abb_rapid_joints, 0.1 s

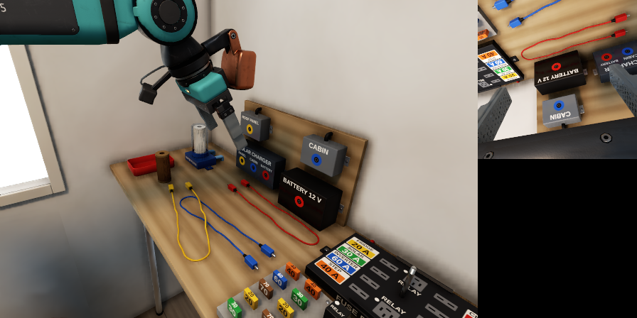R joints -9 -19 107 2 65 -6, 554 89 260, 45 11 -89, -25 97 -1, 110. Camera 441 -390 436, 26 86 -43, 96 -27 3
MoveAbsJ [-9.3,-18.8,107.0,2.2,64.5,-5.7], vmax, fine, tool0;
g_MoveTo 110.0;

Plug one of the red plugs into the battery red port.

MoveAbsJ [-14.0,-22.4,113.1,4.3,52.6,-6.9], vmax, fine, tool0;
